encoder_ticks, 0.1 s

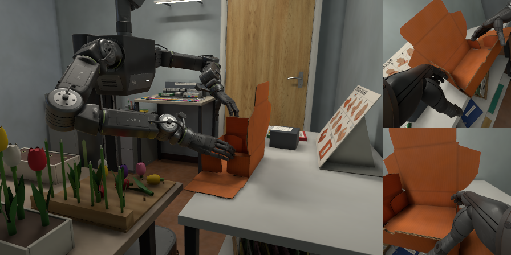R joints 17 61 -45 112 13 -23 99, 509 -194 117, 28 67 -69, 96 -25 15, 81, tips 13 -25 95, 18 103 95, 3 104 97, -10 104 94, -24 99 77. L joints 82 42 -98 121 40 -56 68, 480 44 184, 5 -10 -99, -88 46 -9, 69, tips 13 2 105, 18 -79 105, 3 -80 105, -10 -81 102, -23 -81 90. Torso joints 731. Base. Camera 723 -1075 413, -32 92 -23, 95 33 0
2237,2737,1533,3327,2199,1791,3173,81,13,-25,95,18,103,95,3,104,97,-10,104,94,-24,99,77,2976,2530,929,3423,2508,1411,2819,69,13,2,105,18,-79,105,3,-80,105,-10,-81,102,-23,-81,90,731,0,0,2048

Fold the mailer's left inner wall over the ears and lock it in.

2232,2732,1535,3321,2192,1797,3174,81,9,-25,95,18,103,96,-3,105,96,-4,100,95,-24,101,75,3043,2476,850,3310,2685,1608,2447,70,13,2,104,18,-80,105,3,-80,105,-10,-81,102,-23,-81,90,730,0,0,2048
